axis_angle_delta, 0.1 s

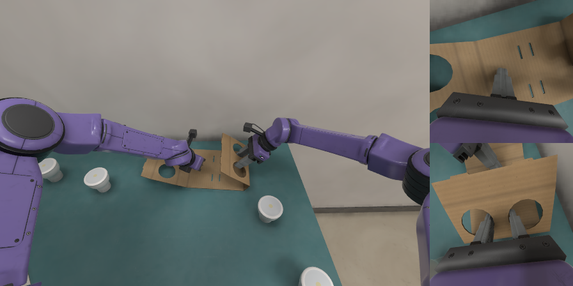R 577 -84 62, 4 61 -79, 100 -6 0, 35. L 590 74 20, 45 -24 -86, -47 -88 0, 0. Base. Camera 125 2 641, 68 1 -73, 2 -100 0

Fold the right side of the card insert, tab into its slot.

right position: 0.1 -0.4 -1.3; rotation: 0.37 0.93 0.04 0.5; gripper: 2.9
left position: 0.0 0.1 -0.7; rotation: 0.41 0.91 -0.05 0.8
base: 0.0 0.0 0.0
